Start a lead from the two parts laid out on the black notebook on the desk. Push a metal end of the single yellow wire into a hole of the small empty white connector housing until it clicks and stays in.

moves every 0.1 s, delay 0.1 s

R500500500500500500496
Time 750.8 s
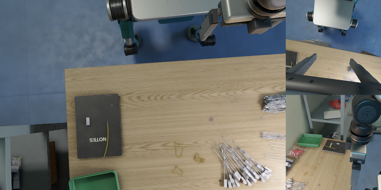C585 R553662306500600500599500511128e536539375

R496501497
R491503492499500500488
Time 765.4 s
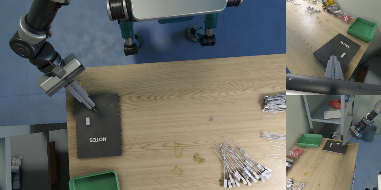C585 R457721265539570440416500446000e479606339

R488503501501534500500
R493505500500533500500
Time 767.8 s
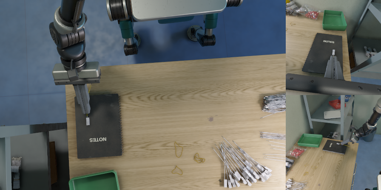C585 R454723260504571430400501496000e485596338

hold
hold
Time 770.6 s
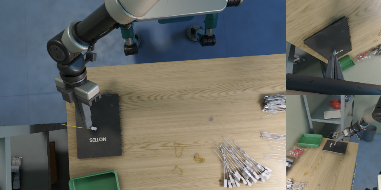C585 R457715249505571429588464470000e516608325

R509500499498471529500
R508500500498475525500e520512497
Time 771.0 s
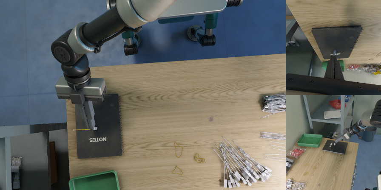C585 R460715249505571429600491498000e522611324

R502501500499493507500
R501502500
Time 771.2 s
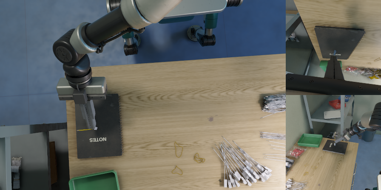C585 R460715248505571429600496503000e523612324

R501503500
R501503500
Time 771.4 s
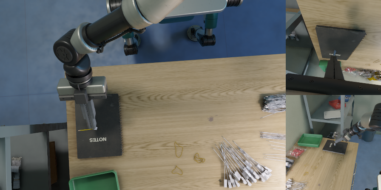C585 R460716249505570429600497504000e523613323

R501503500
R500503500
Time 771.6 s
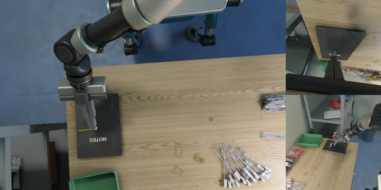C585 R460716248505570429600497504000e523613323

R500504500
R500505500
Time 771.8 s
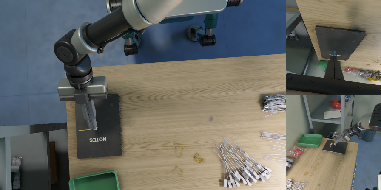C585 R460716248505570429600497504000e523613323

R500506500
R500507500501500500500
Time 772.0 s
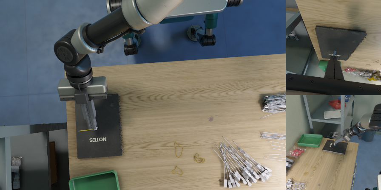C585 R460716248505570429600497504000e523614323

R500507500
R501508501
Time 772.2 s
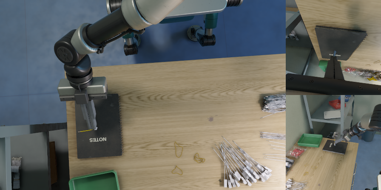C585 R460717248505570429600497504001e523614323

hold
hold
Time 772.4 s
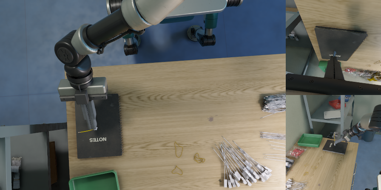C585 R460717248505570429600497504001e522614323

R500501501
R500497501
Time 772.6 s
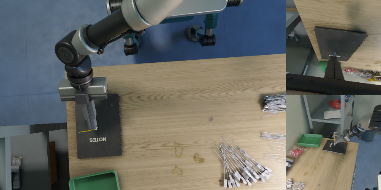C585 R460717248505570429600497504000e523614323

R500493501
R500491501
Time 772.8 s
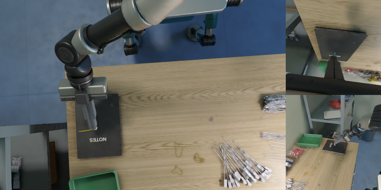C585 R460717248505570429600497504000e523614323

R500492501
R500495500
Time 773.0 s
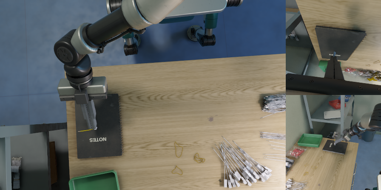C585 R460715249505571429600497504000e523612324

hold
hold
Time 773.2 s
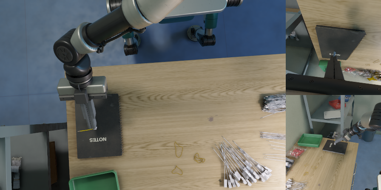C585 R460715249505571429600497504000e523612324

R500500500
hold
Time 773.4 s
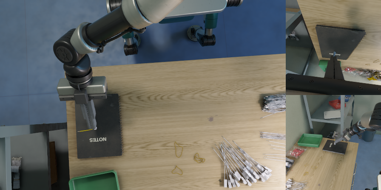C585 R460715248505571429600497504000e523612324

hold
R499500500500504496500
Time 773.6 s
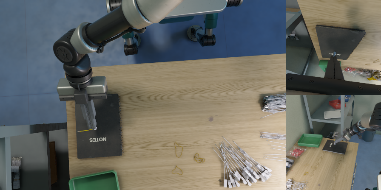C585 R460715249505571429600497504000e523612324

R497499500501509491500
R495499500502519481500
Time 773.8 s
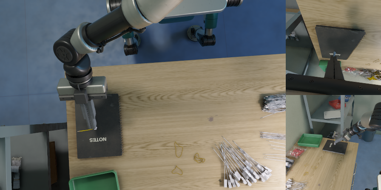C585 R460715249505571429600494501000e522612324

R493499500502527473500
R491500501502535466500e479486504
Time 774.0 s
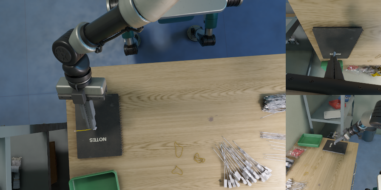C585 R459715248505571429598482488000e520610324

R490502503503538462500e477487505
R491502504503540460500
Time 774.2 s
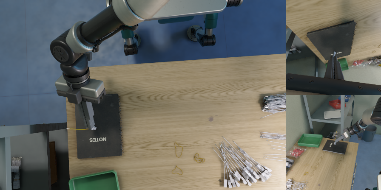C585 R458715249505570429588463469000e516607325

R491504505503540460500
R493504505503541459500
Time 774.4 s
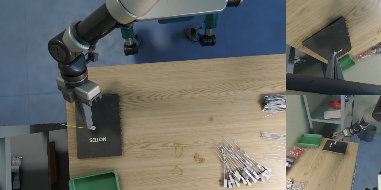C585 R456715249505570429569447451000e512605326

R494506506503541459500
R496506506503541459500
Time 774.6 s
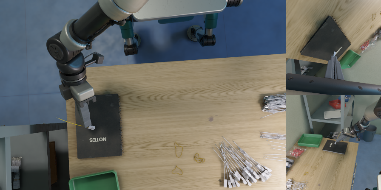C585 R455716250504571429543435438000e508603327

R497507507503541459500
R499507508503541460500
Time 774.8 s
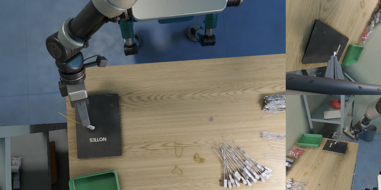C585 R455717251504571429514429430000e504602328

R500507508503541460500e480491508
R503508508503540459500e481493508
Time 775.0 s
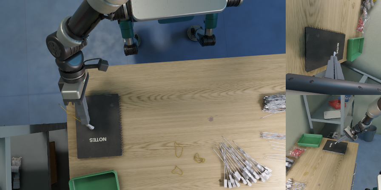C585 R455718253504571429483431430000e501600330

R504507507503540459500e481494508
R505507507502541459500
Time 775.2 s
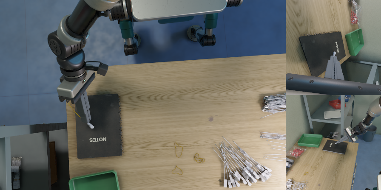C585 R455720254504571429453439436000e498599331

R507506506502541460500
R508506506503540460500
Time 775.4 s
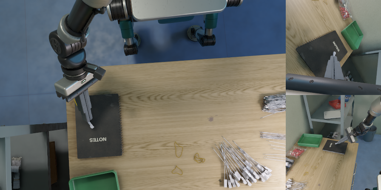C585 R456721255504571429428453449000e495598332

R509504504503539461500
R508503503502534465500
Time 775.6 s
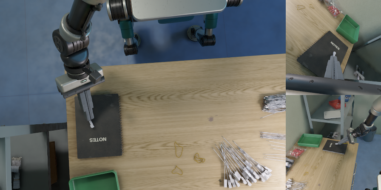C585 R457721256504571429411471466000e492597334

R508502502502530471500
R505502502501522478500
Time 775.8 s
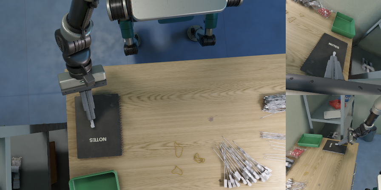C585 R459722256504571429402487482000e490596335

R504501501501515485500
hold
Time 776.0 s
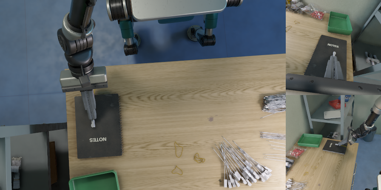C585 R459722256503571429400497492000e488595336

R502500500500504496500
hold
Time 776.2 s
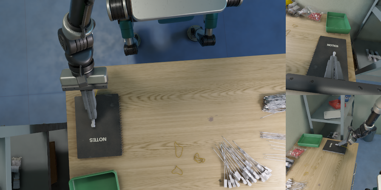C585 R460722256504571429400500495000e488595337

hold
hold
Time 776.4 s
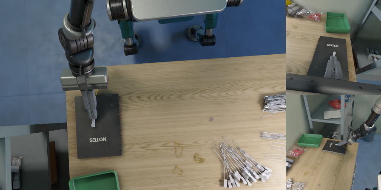C585 R460722256504571429400501496000e488595337

hold
R500500500500500500530
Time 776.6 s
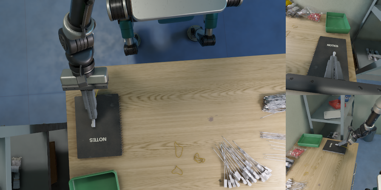C585 R460722256504571429400501496000e488595337

hold
hold
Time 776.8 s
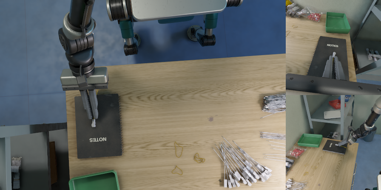C585 R460722256504571429400501496029e488595337

hold
R500498500
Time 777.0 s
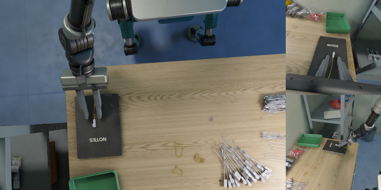C585 R460722256504571429400501496031e488595337

R500494500
R500486502
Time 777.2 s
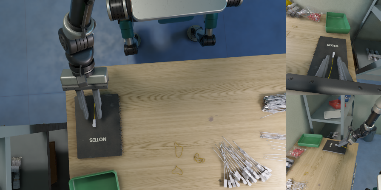C585 R460722256503571429400501496031e488595337

R499477506
R499470510
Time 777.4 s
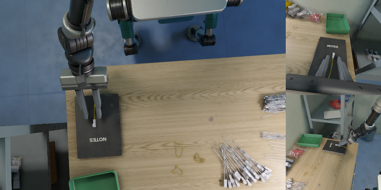C585 R460719257503571429400501496031e488592338

R498465515
R499468518
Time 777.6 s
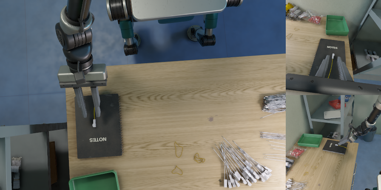C585 R460714259503570429400501496031e489587339

R499472519
R500479516
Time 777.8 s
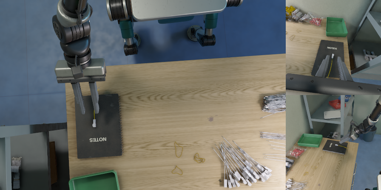C585 R459709262503571429400501496031e489582342

R500485512
hold
